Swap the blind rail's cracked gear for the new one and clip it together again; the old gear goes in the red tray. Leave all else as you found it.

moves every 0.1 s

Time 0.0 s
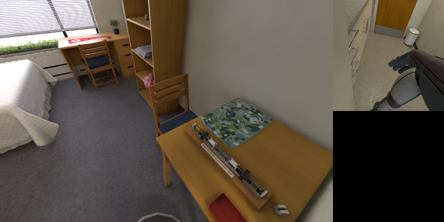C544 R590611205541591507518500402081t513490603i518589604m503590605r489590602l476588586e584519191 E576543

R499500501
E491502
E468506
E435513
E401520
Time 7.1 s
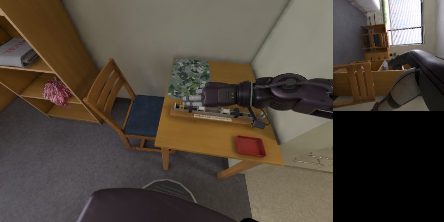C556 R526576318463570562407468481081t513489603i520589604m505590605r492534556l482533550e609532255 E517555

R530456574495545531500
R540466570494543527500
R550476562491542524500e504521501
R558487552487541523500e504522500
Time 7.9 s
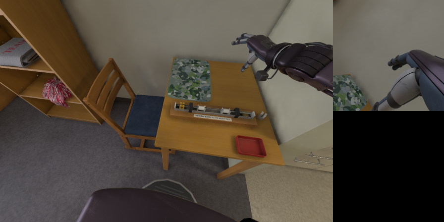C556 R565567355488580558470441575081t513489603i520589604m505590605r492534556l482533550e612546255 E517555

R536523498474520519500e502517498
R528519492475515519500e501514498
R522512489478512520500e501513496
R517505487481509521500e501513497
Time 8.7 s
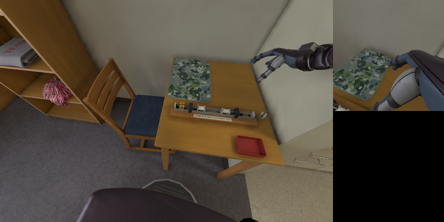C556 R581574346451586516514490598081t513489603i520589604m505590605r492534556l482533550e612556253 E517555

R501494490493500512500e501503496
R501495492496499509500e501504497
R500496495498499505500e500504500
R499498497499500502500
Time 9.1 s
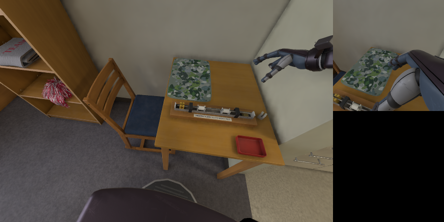C556 R582572343439579509514499599081t513489603i520589604m505590605r492534556l482533550e613557252 E517555

R498498499499500501500
hold
R499499500
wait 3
R498499499
hold
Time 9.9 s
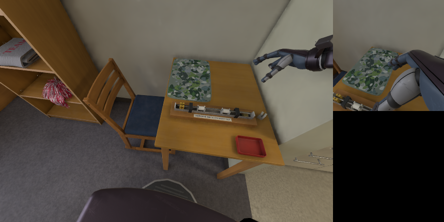C556 R582572343439579508514500599081t513489603i520589604m505590605r492534556l482533550e613558252 E517555

R498499499
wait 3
R499501500
R499505500e500505499
R498511499e501511499
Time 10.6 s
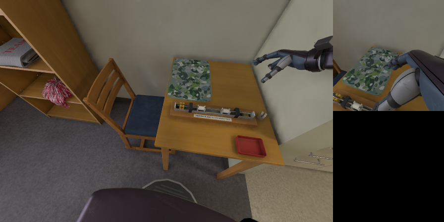C556 R582573343439579509514500599081t513489603i520589604m505590605r492534556l482533550e613557252 E517555

R498518499e501518499
R499523499e500524500
R499525500e500525499
R498526500e500524499
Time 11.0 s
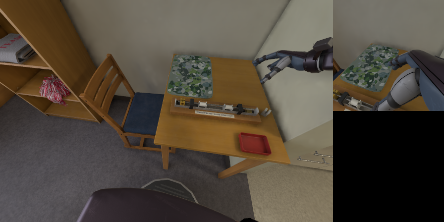C556 R581573343439579509514500599081t513489603i520589604m505590605r492534556l482533550e613557252 E517555

R499523499e501522498
R499522499e500523499
R499519500e500521500
R498520500e500521500
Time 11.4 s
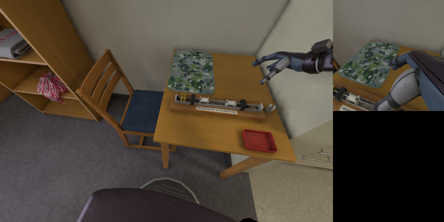C556 R581574343439579509514500599081t513489603i520589604m505590605r492534556l482533550e613557252 E517555

R499520500e500522500
R499522499e500523499
R499518499e500520500
R498518499e501518499
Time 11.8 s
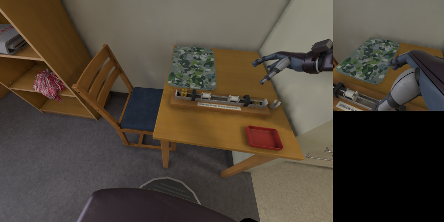C556 R581574343439579509514500599081t513489603i520589604m505590605r492534556l482533550e613558252 E517555

R499520500e501520499
R499523500e500524499
R499521500e500522500
R498521499e500522499
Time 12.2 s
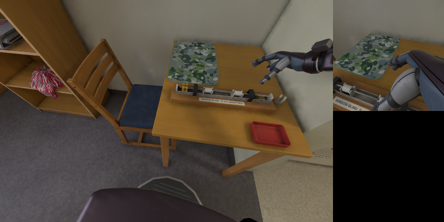C556 R581574343439579509514500599081t513489603i520589604m505590605r492534556l482533550e613557252 E517555

R499518499e500520499
R499516499e500518500
R499510500e500514501
Re500508501
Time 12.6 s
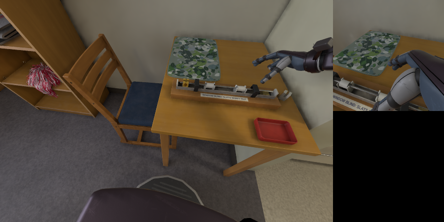C556 R581573343439579509514500599081t513489603i520589604m505590605r492534556l482533550e613558252 E517555

hold
hold
hold
hold
hold
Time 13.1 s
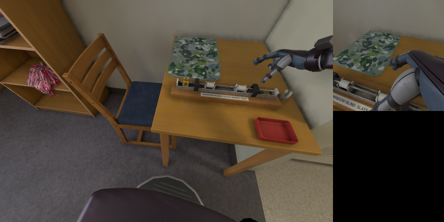C556 R581572343439579509514500599081t513489603i520589604m505590605r492534556l482533550e613558252 E517555

E490497
E465491
E432482
E404475
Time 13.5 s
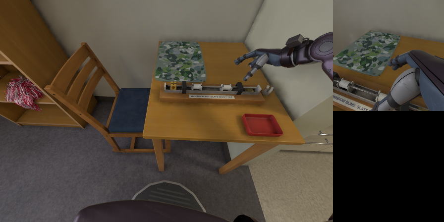C553 R563573354438579499498500600081t513489603i520589604m505590605r492534556l482533550e608559269 E508553

E394473
E406476
E437484
hold
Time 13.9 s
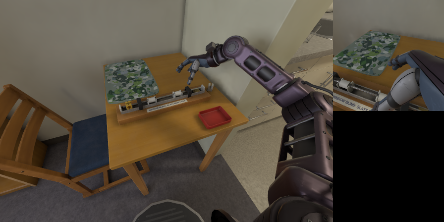C548 R515575367443579477463500593081t513489603i520589604m505590605r492534556l482533550e587561304 E487547

hold
hold
hold
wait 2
R503503503t500504501i500495501m500495500
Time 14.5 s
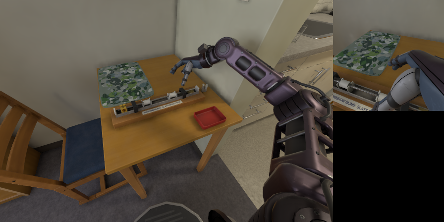C547 R511575367443579475460500592081t513489603i520589604m505590605r492534556l482533550e585561306 E485547

R508508508t500511501i500492501m500488500
R514516514
R518522517501500500500t500506500i500495500m500495500
R517528516t500505501i500497501m500497500
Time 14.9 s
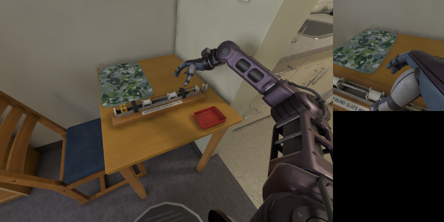C547 R516581372443579475460500592067t513500604i520580605m505579605r492534556l482533550e585563306 E485547

R514530513t501520500i500489501m500490499r500500498l501501499
R508526507t500501500i500498500m500499500r500499500l501500500
R503518503t500496499
R500508500r500500501l500500501
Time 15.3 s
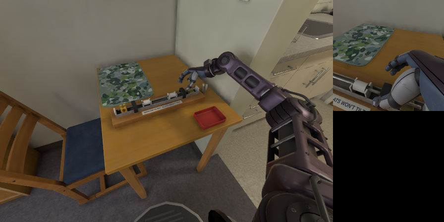C548 R520591376443579476460500592058t513506605i520576606m505576605r492533555l482533550e584568306 E485547

R499502499
hold
hold
hold
R499508499500499499500t500506500i500496500m500495500
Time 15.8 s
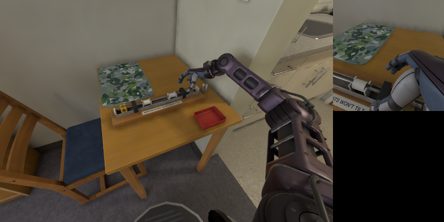C548 R520592376443579476460500592064t513501604i520577606m505577605r492534556l482533550e584568306 E485547

R499517499
R500522500500499500500t500506500i500496500m500495500
R500519500t500505500i500496500m500495500
R500514499t500505500i500496500m500495500
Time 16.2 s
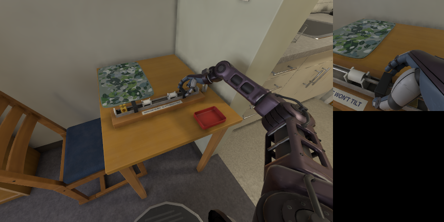C548 R520600376444579475459500591050t513509604i520572606m505571605r492534556l482533550e583571306 E485547

R499509499t500505500i500496500m500495500
R499505499t500505500i500496500m500495500
Ri500496500m500495500
Rt500504500i500495500m500495500
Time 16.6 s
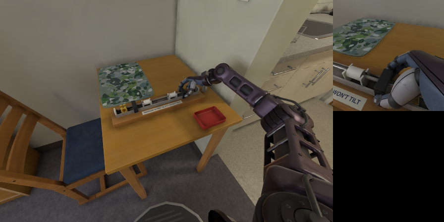C547 R521602376444579475459500591042t513513604i520567606m505566606r492534556l482533550e583572306 E485547

Rt500499500i500495500m500500499
Rt499500500i500499500m500499500
Rt500512498i500495499m500494498r500500499l500500499
Rt501524495i499490498m500488497r500500497l500500498
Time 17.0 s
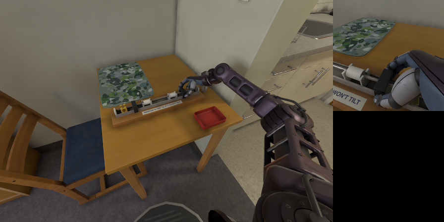C547 R521602376444579475459500591040t513513604i520565605m505565605r492534555l482533549e583572306 E485547

Rt503531491i499485497m499484495
Rl500500498
Ri499484497m499484495r500500498l500500498
R500500499498500505500r500500498
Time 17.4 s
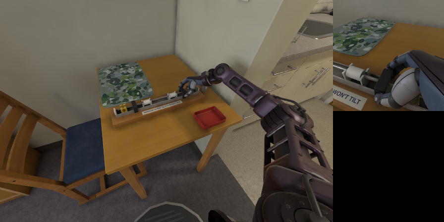C547 R521602376444579475459500591038t513515604i520565605m505565605r492534552l482533547e583572305 E485547

R501500499496500510500r500500498l501501498
R501499499495500511500
R501500499496500509500i498485497r500500498l500500498
hold
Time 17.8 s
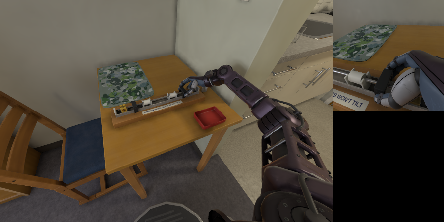C547 R521601376434569471459499591038t513514604i520565605m505565605r492534550l483534544e582575305 E485547

hold
R500502498t502530491r500501498l499500499
R500502498499501501500
hold
hold
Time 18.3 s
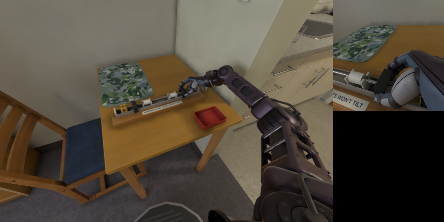C547 R521601376434569470458499591038t513514604i519565605m505564605r492535548l483535543e581575306 E485547

R500497498500501498500
R500491498502501495500e506490500
R499485498503501493500e507486499
R498481498503500493500t501522495i499489498m500488498r499501499l500501499e504486501
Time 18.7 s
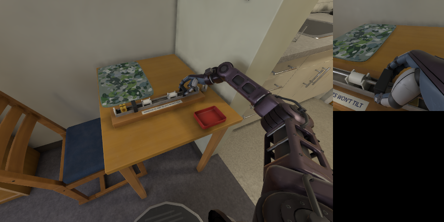C548 R521599376437572472459500591038t513514604i519565605m505565605r492535548l482534543e583571306 E485547

R498481498503500493500t501521495m500489498e503486501
R498481497503500494500
R497483485502500496500r500501500
R494486471
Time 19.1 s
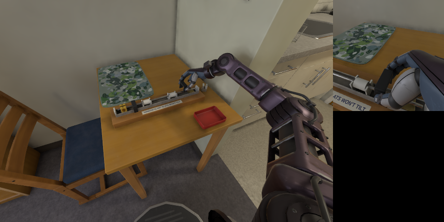C548 R520591374444579475459500591038t513514604i519565605m505565606r491536547l482535542e585566305 E485547

R492494456t501523494m500488496
R491504447t502526493i499487498m500486496
R490516446499499501500t502529491i499485497m500485495
R491525450t502530491m500484495
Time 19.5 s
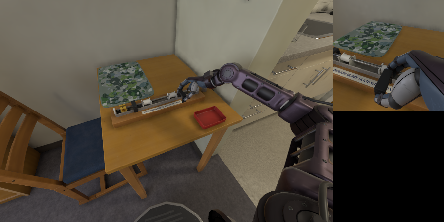C547 R517592355444579475459500591038t513514604i519565605m505565605r492536547l482535542e596565295 E485547

R493532463
R496533478t502527493i499487497m500486496
R498528491t501521495i499489498m500489497
R498521497
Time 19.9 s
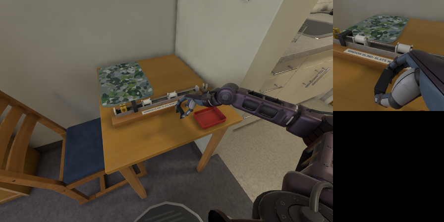C547 R515604345444579474459500591038t513514604i519565605m505564605r492536547l482535542e600568290 E485547

R499514499
R499509500i500490498
R500505500
hold
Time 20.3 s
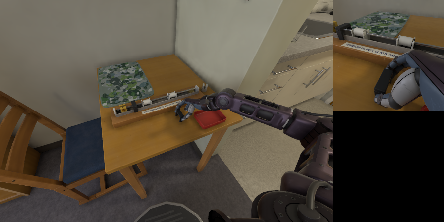C547 R515609345444579474458500591038t513514604i520565605m506565605r492536547l482535542e599569290 E485547

hold
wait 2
Rt501517497i499492499m499491498
Rt500506500i500497500m500497500
Rt500499500i500501500m500501500
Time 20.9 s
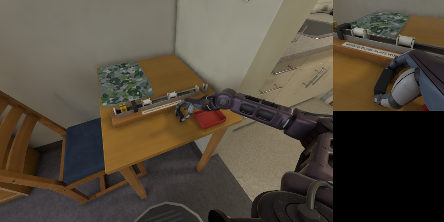C547 R515609345444579474458500591039t513514604i520565605m506565605r492536547l482535542e599569290 E485547

R499499499t500497500i500503500m500503500
R499496499t500496500i500505500m500505500
R499492499t500486499i500514499m500514499r500498502l500499503
R499485500t500489500i500510500m500511500r500497503
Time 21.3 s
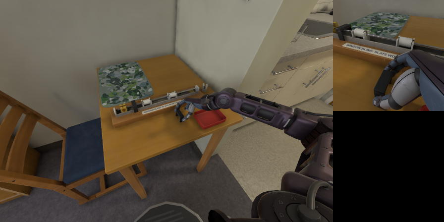C547 R515608344444579474458500591052t513507605i521571605m506571606r492536548l482535543e599569290 E485547

R499480500t500493500m500507500r500499505l501498505
R499477499i499501500r500500504l500499502
R497477499r500500503l501498503
R487477501r500499502l500499502
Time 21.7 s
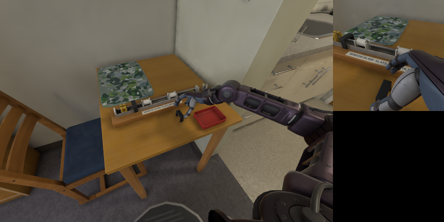C547 R515599344444579474458500591065t513500605i520578605m506578606r492534553l482533547e600566290 E485547

R474478503500500499500r500500502e487496518
R461481505r500500502l500500501
R453485507501500498500l500500501
R449490507
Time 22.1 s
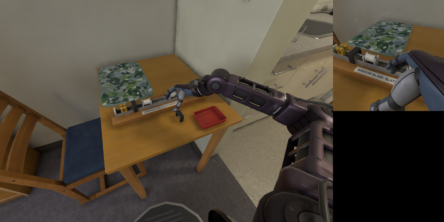C547 R502592346445580474458501591065t513500605i520578605m506578606r492534555l482532549e591566300 E485547

R447493507501501499500
R447495506501501499500
R448497506501501499500
R449499506502501499500
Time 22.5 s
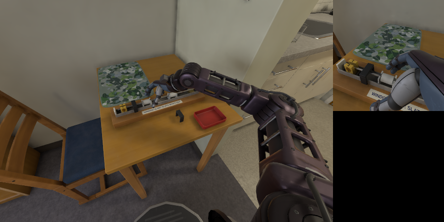C547 R481590349446581475459501591065t513500605i520578605m506578606r492534555l482532549e575568312 E485547

R453501506502501499500
R464503504
R476504502501501499500e478499508
R489503501
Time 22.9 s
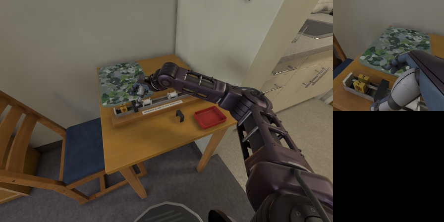C548 R466591351447582477460500592065t513500605i520578605m506578606r492534555l482532549e561569317 E485547

hold
R500500499500500500500
hold
hold
R500506499t500504500i500494501m499495500
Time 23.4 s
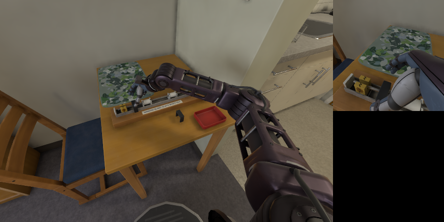C548 R465592351448582477460500592065t513500605i520578605m506578606r492534555l482532549e560569318 E485547

R500513499500499500500
R500517499t500504500i500495500
R499516499t500504500i500497500m500495500
R499512499t500504500i500497500m500495500
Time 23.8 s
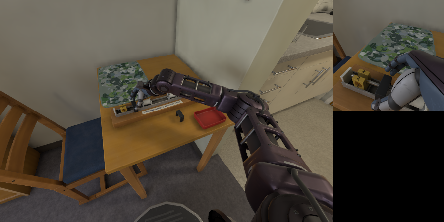C548 R465597351448582476459500591055t513505605i520572606m505573606r492534555l482532549e560572317 E485547

R499507499t500504500i500496500m500495500
R500503499t500504500m500495500
Rt500504500i500496500m500494500
Rt500504500i500495500m500494500
